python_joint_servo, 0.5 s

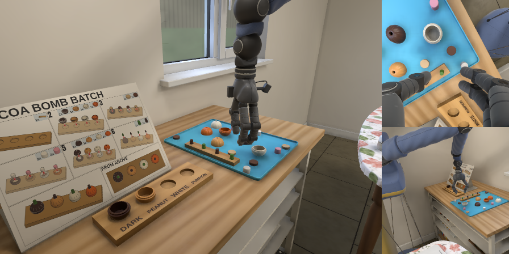R joints 107 25 -123 117 -60 2 23, 646 -79 113, 1 0 -100, -91 42 -1, 55, tips 0 -39 177, 15 39 178, -15 38 178. Torso joints 766. Base. Camera 173 450 415, 76 -54 -37, -58 -81 -1
arm.servo_j([1.866, 0.434, -2.155, 2.041, -1.052, 0.032, 0.405])
arm.gripper.move(0.055)
arm.move_thumb(0.000, -0.039, 0.177)
arm.move_index(0.015, 0.039, 0.178)
arm.move_middle(-0.015, 0.038, 0.178)
torso.move(0.766)
base.move(0.000, 0.000, 0.000)

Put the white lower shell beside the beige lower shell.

arm.servo_j([1.817, 0.604, -2.181, 2.058, -1.073, -0.039, 0.250])
